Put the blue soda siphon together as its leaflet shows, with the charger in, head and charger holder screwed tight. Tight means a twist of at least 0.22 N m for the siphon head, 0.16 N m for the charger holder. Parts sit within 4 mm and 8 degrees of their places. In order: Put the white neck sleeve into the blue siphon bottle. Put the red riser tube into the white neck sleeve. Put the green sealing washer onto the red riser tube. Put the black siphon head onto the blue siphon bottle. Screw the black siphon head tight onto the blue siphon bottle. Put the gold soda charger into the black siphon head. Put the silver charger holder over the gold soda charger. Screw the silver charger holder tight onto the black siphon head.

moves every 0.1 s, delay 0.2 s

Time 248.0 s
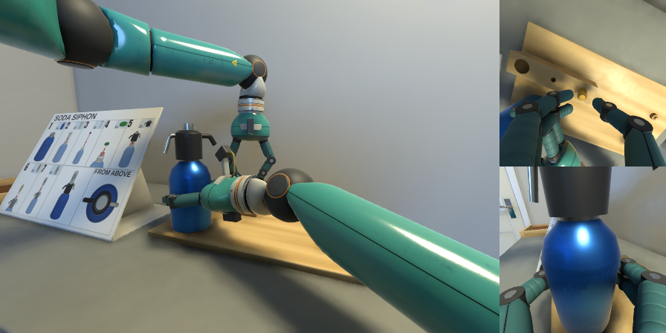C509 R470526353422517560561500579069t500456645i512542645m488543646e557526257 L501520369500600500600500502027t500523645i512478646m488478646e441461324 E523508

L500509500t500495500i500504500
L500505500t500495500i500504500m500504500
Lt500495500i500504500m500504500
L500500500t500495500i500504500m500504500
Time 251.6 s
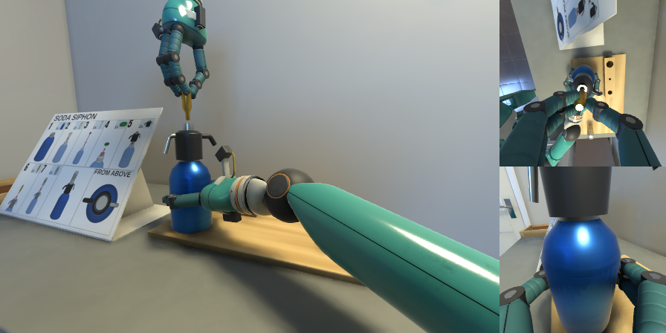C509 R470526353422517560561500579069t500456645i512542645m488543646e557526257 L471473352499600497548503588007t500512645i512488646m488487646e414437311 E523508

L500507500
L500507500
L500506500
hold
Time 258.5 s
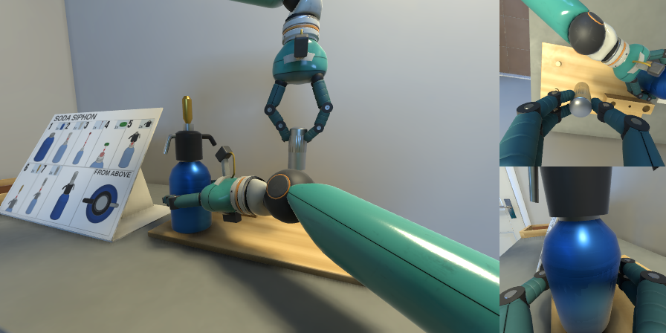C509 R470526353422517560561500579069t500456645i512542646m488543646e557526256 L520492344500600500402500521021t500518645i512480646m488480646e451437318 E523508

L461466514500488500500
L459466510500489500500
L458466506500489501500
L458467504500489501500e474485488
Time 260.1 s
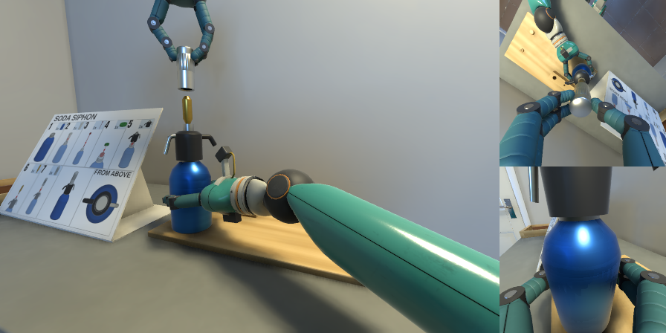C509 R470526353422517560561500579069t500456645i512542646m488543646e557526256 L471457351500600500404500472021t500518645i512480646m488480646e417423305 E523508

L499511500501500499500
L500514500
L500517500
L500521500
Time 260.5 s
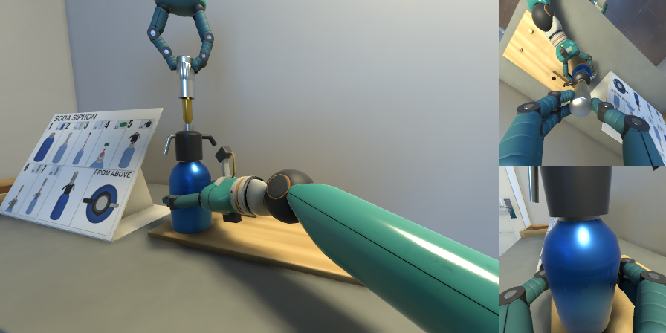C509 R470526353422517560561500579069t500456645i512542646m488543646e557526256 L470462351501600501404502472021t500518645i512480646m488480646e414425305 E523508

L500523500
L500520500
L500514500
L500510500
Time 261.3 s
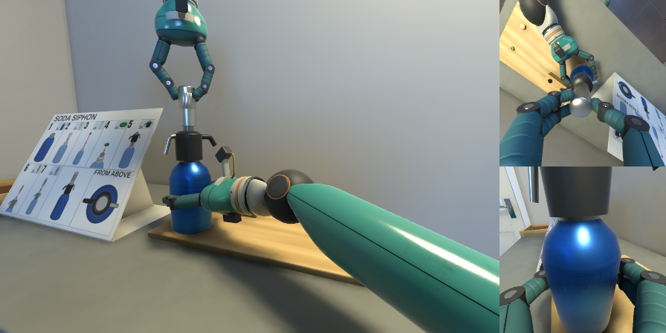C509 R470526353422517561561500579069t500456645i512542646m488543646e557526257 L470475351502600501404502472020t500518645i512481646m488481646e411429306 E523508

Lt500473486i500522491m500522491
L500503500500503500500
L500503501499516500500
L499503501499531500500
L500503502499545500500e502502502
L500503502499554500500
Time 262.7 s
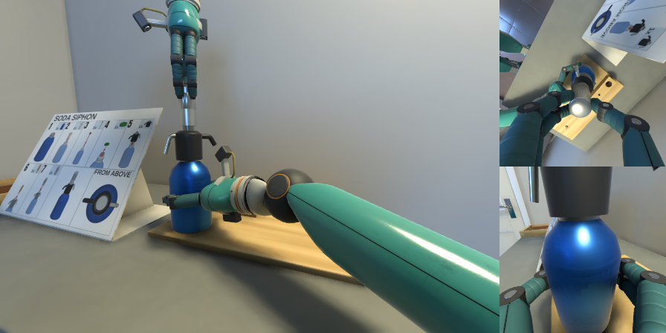C509 R470526353422517561561500579069t500456645i512542646m488543646e557526257 L471475352501600498486502599020t500518644i512480646m488481646e413433309 E523508

L502502499500559500500e502502502
L502501499500559500500
L501501499499559500500
L501501499499559500500
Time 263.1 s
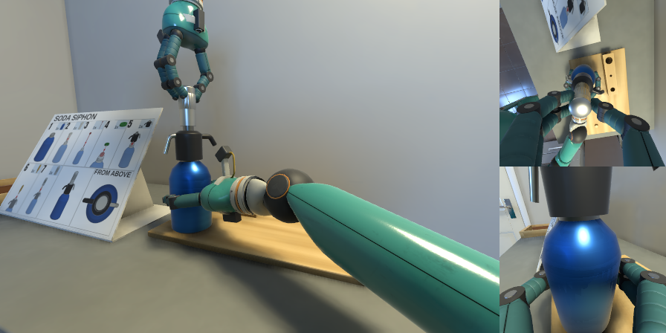C509 R470526353422517561561500579069t500456645i512542646m488543646e557526257 L472475352499600498566502575020t500518644i512480646m488481646e414435310 E523508

L500501499500558500500
L500501498500558499500e498501500
L500501498499558499500
L499500499499558500500
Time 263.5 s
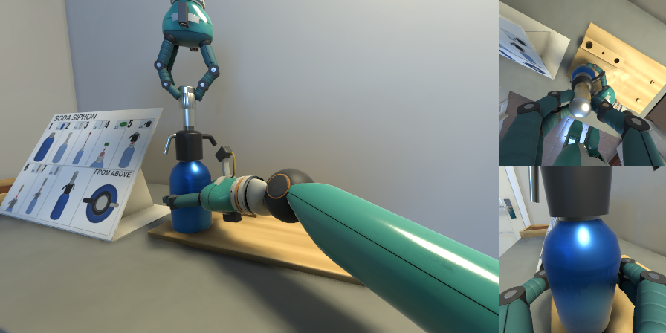C509 R470526353422517561561500579069t500456645i512542646m488543646e557526257 L472475351498600499600502508020t500518644i512480646m488481646e414437311 E523508

L499500499499558500500
L499500499500558500500
L499500499500559500500e497501499
L498500500499559500500
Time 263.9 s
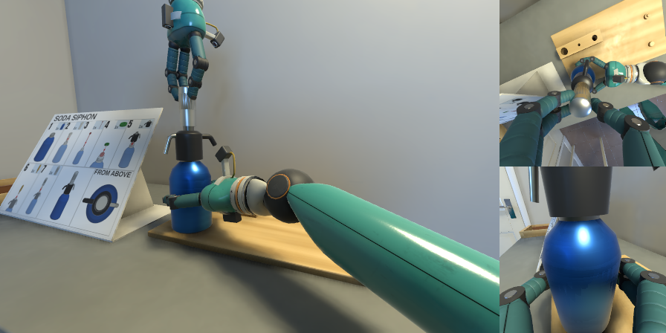C509 R470526353422517561561500579069t500456645i512542646m488543646e557526257 L472475350498600501563502422020t500518644i512481646m488481646e413438311 E523508

L498500500499558499500
L498500501499556499500
L499500501499549500500
L500499500500540500500t500480491i500517494m500517493
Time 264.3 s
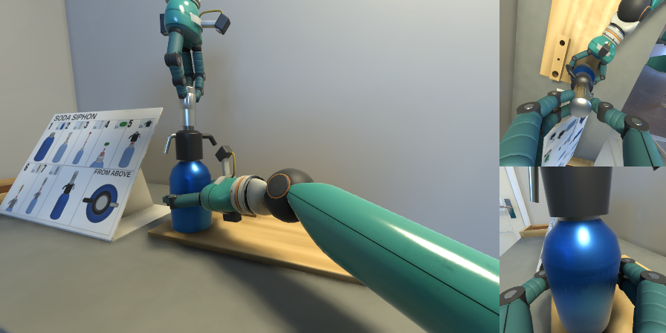C509 R470526353422517560561500579069t500456645i512542646m488543646e557526257 L471475350500600502480502402020t500518644i512481646m488481646e411440311 E523508

L500499500500523500500t500493497i500506498m500506498
L500498500t500501500i500499500m500499500
Lt500502500i500498500m500498500
L500499500500497500500t500503500i500497500m500497500
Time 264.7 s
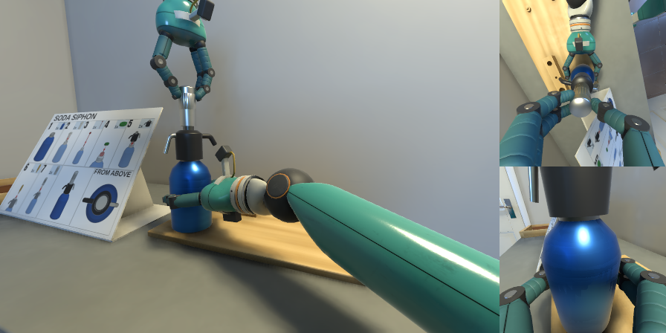C509 R470526353422517561561500579069t500456645i512542646m488543646e557526256 L471475350501600502431502427020t500518645i512480646m488481646e410441311 E523508

L500499500500481500500t500503500i500496500m500496500e500495498
L501500499499463500500t500506500i500495500m500495500
L501500499499451500500i500497500m500497500
L501501500499446500500
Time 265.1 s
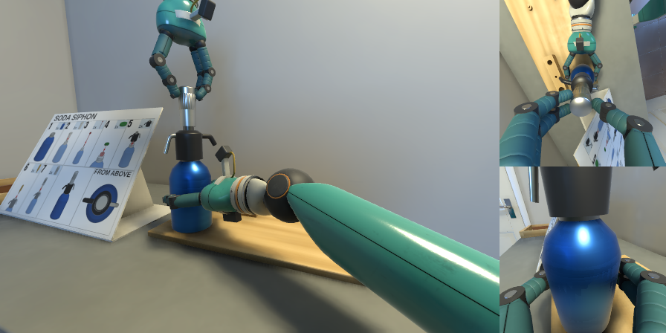C509 R470526353422517561561500579069t500456645i512542646m488543646e557526257 L471474350501600502438502421028t500522645i512477646m488477646e411441311 E523508

L502500500500444500500e502495499
L502500500500443501500
L501500500500443501500
L501501501500444500500
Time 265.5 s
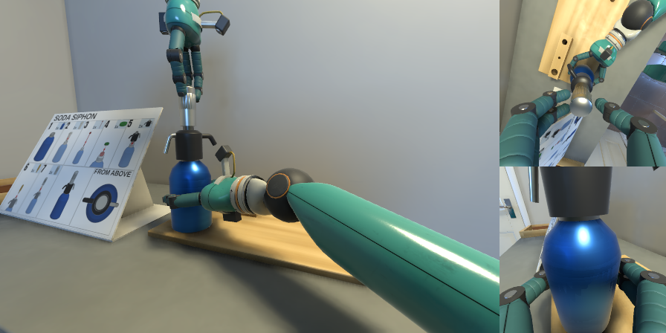C509 R470526353422517561561500579069t500456645i512542646m488543646e557526257 L471474350501600500511500401035t500527645i512474646m488474646e412439311 E523508

L501500502500444500500e501494498
L501500502500443500500
L501500501501443500500
L500501501501444501500
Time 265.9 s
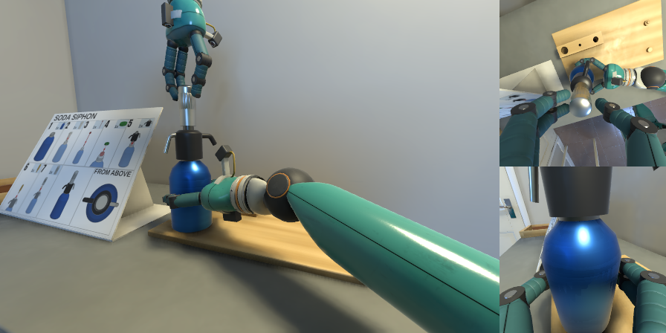C509 R470526353422517560561500579069t500456645i512542646m488543646e557526257 L472474351500600500582500443036t500527645i512474646m488474646e412437311 E523508

L499499502501444501500e501495498
L499500502500443500500
L499500501500443500500
L499500501501443500500e500493497
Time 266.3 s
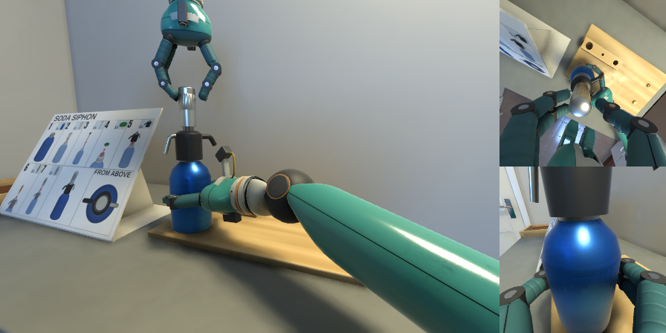C509 R470526353422517560561500579069t500456645i512542646m488543646e557526257 L472474351500600500597501523036t500527645i512474646m488474646e413436310 E523508

L499500501501444501500
L499499501501444500500
L498500500500444500500
L498500500500444500500
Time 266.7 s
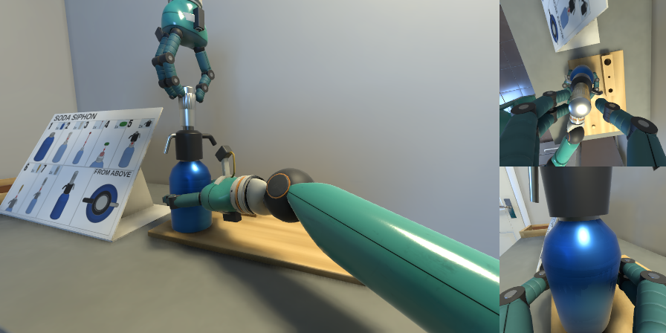C509 R470526353422517560561500579069t500456645i512542646m488543646e557526257 L472474352500600500547500588036t500527645i512474646m488474646e413433309 E523508

L498500500501443501500e500494497
L499500499501443501500
L499500499500444500500
L499501499500444500500
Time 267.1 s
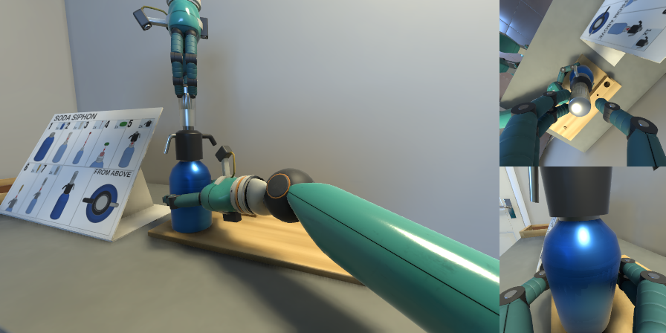C509 R470526353422517560561500579069t500456645i512542646m488543646e557526257 L471474352500600500465500594036t500527645i512474646m488474646e413432308 E523508

L499500499501444500500e499495497
L500499498501444500500t500497500i500504500m500503500
L500500498500447500500t500496500m500504500
L500500499500454500500i500504500
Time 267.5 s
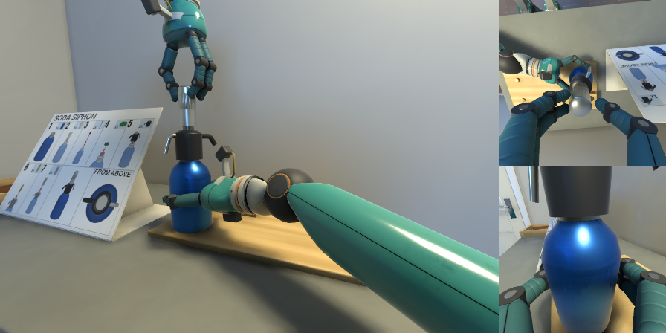C509 R470526353422517560561500579069t500456645i512542646m488543646e557526257 L470474351500600500407500536036t500527645i512474646m488474646e412430307 E523508

L500500500500472500500t500496500i500504500m500504500
Lt500496500i500504500m500504500
Li500501500
Lt500496500i500499500m500499500
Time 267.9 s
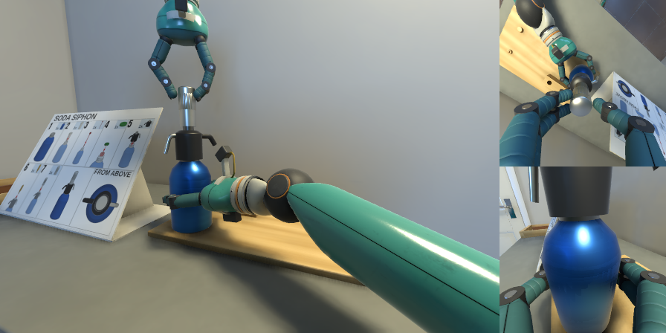C509 R470526353422517560561500579069t500456645i512542646m488543646e557526257 L470474351500600500404500473028t500523645i512478646m488478646e412429306 E523508

L500500500500503500500t500495499i500505499m500504499
L499500500500516500500t500484494i500514496m500513496e500498499
L499500501500531500500t500476488i500523491m500522492
L500500501500545500500t500474486i500523490m500522491
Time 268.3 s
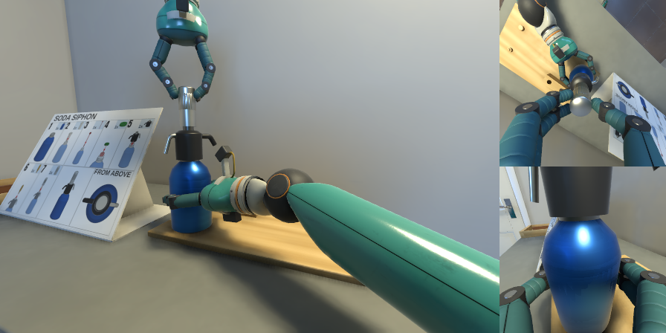C509 R470526353422517560561500579069t500456645i512542646m488543646e557526257 L470474351500600499403500474024t500520645i512478647m488478646e412429307 E523508

L500500502500554500500t500473486i500524490m500523491
L501500502499557500500t500474487i500523491m500522491
L501500501499558500500e502502502
L501500501500559500500
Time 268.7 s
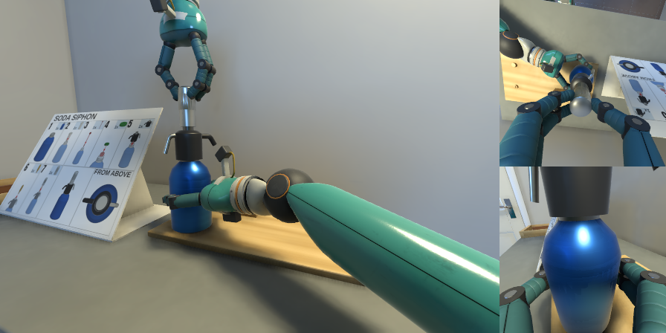C509 R470526353422517561561500579069t500456645i512542646m488543646e557526257 L470474351500600500406500535020t500518644i512481646m488481646e412430307 E523508

L501500501500559500500
L501500501500558500500
L502500500499558500500
L502501499499558500500e502502502
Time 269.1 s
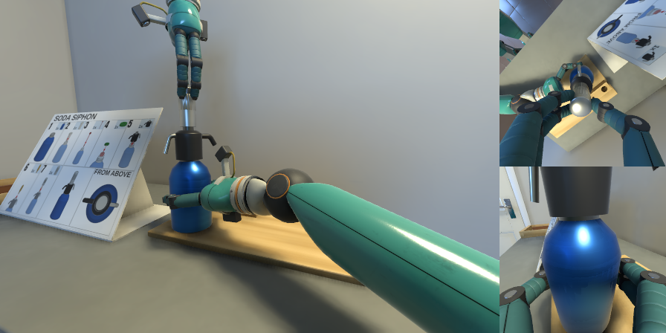C509 R470526353422517561561500579069t500456645i512542646m488543646e557526257 L471474352500600500466500594020t500518644i512481646m488481646e412432308 E523508

L502501500500558500500
L501500500500558499500
L501501499499559499500
L501501499499559500500
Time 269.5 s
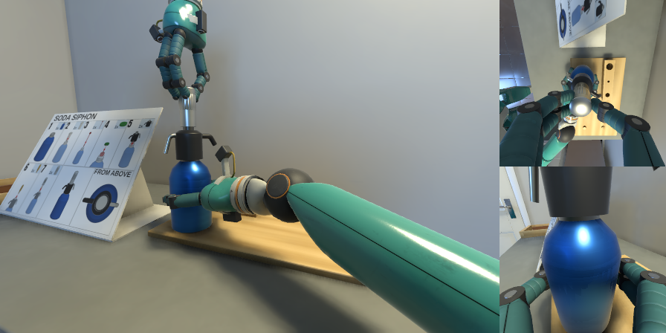C509 R470526353422517561561500579069t500456645i512542646m488543646e557526257 L472475352500600500550500587020t500518644i512481646m488481646e413434309 E523508

L501501498500558500500e500502501
L501501499500558500500
L500501499499559500500
L500501499499559500500
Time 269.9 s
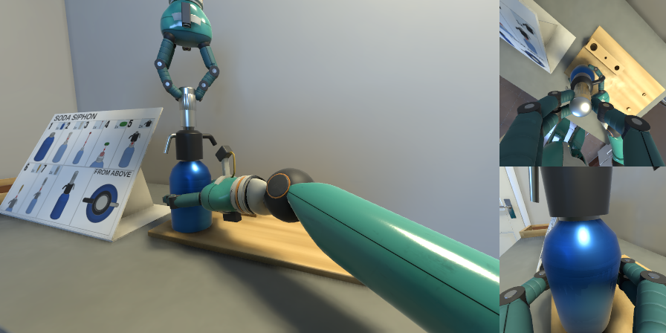C509 R471526353422517561561500579069t500456645i512542646m488543646e557526257 L472475351500600500599500517020t500518644i512481646m488481646e413436310 E523508

L499501499499558499500e498504501
L499501499499558499500
L499501499499558500500
L499501499499559500500e499504501
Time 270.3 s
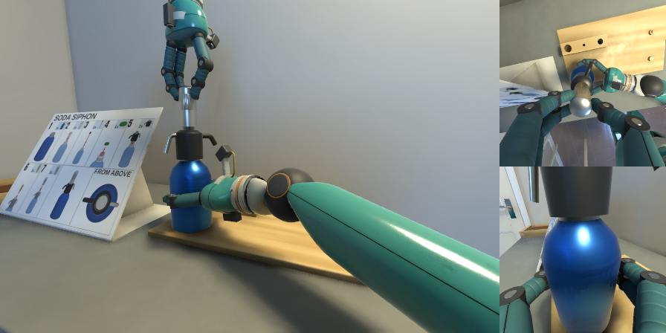C509 R471526353422517560561500579069t500456645i512542646m488543646e557526257 L472475351500600500576500435020t500518644i512481646m488481646e412438311 E523508

L499501500499559500500
L498501500499558499500
L498501500499557500500e498501499
L499501500499550500500
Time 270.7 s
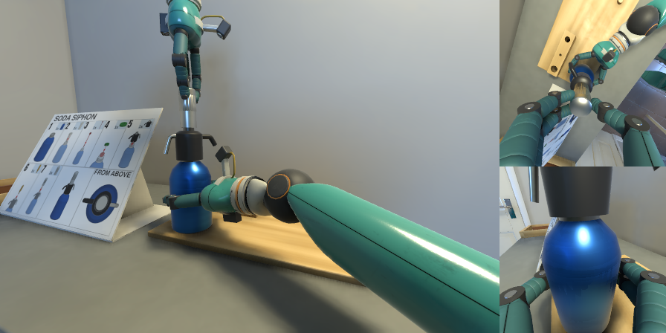C509 R471526353422517561561500579069t500456645i512542646m488543646e557526257 L471475350500600500499500400020t500518644i512481646m488481646e412440312 E523508

L499501500499539500500t500480491i500518494m500517494
L499500501500523500500t500493497i500506498m500506498
Lt500501500i500499500m500499500
Lt500502500i500498500m500498500
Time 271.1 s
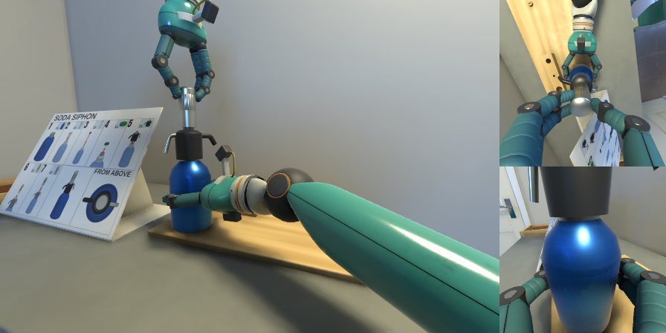C509 R470526353422517560561500579069t500456645i512542646m488543646e557526257 L471475350500600500433500426020t500518644i512481646m488481646e411440312 E523508

L500500500499497500500t500503500i500497500m500497500
L500500500500480500500t500504500i500496500m500496500
L501500499500462500500t500506500i500495500m500495500
L501500499500451500500
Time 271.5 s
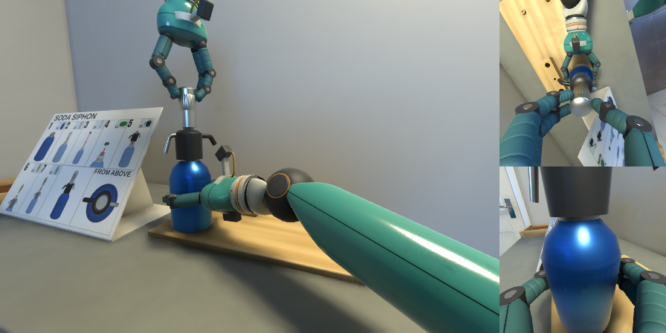C509 R470526353422517561561500579069t500456645i512542646m488543646e557526257 L471475350500600500429500430025t500521645i512478646m488478646e412441312 E523508

L502500500501446500500t500503501
L502500500501444501500e501494498
L502499500500443501500
L501499501500443500500t500501500
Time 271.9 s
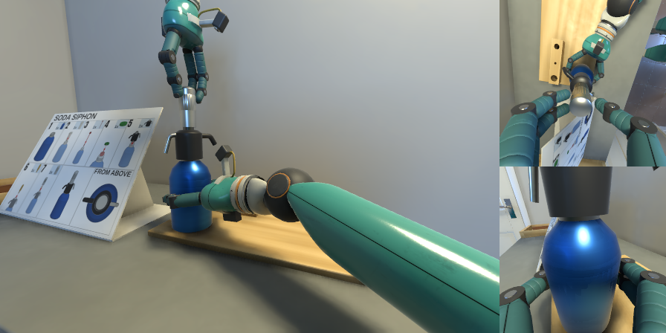C509 R470526353422517560561500579069t500456645i512542646m488543646e557526257 L471475350500600500488500401035t500527645i512474646m488474646e412440312 E523508

L501501501501443500500
L501501501501443500500e501493498
L501500501501444500500
L500499502501443500500
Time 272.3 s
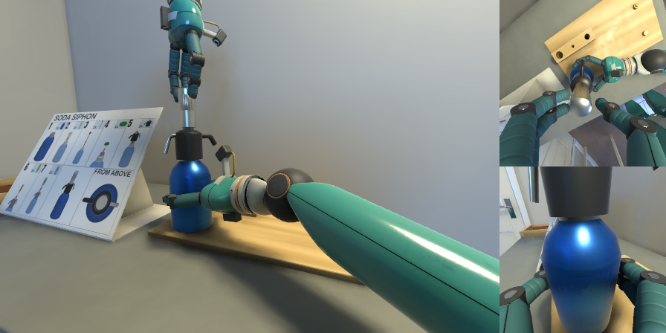C509 R470526353422517560561500579069t500456645i512542646m488543646e557526257 L472475350500600500567500426037t500527645i512473646m488473646e412438311 E523508

L500500502500443501500
L500500502500444501500
L500500501501444500500e500493497
L499500501501443500500
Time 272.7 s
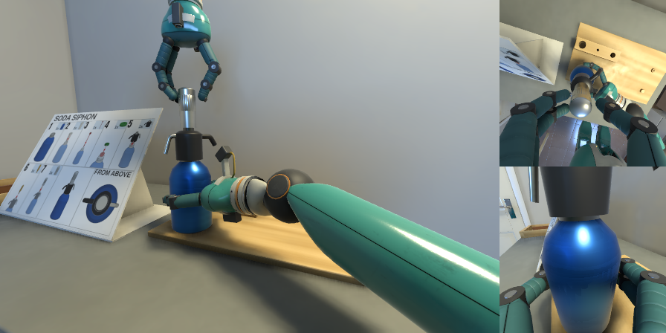C509 R470526353422517561561500579069t500456645i512542646m488543646e557526257 L472475351500600500600500501037t500528645i512473646m488473646e413436311 E523508

L498500501501443500500
L499501501500443500500
L499500501500443501500
Rm500475494 L499499501501443501500e500494497
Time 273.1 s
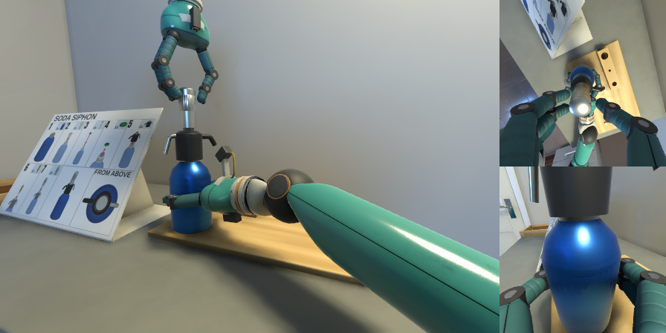C509 R470526353422517561561500579069t500456645i512542646m488543646e557526257 L472475352500600500565500576037t500528645i512473646m488473646e413434310 E523508

L498500500501444500500
L498500499501443500500
L498501499500443500500
L499500499500443500500e500494497
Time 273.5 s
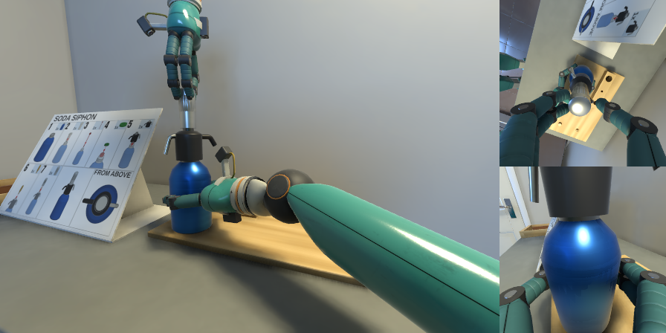C509 R470526353422517560561500579069t500456645i512542646m488543646e557526256 L471475352500600500487500599037t500528645i512473646m488473646e412433308 E523508

L499500499500443500500
L500499499501444501500
L499500499501444501500t500496500i500504500m500503500
L500500498500448500500t500495500i500505500m500504500
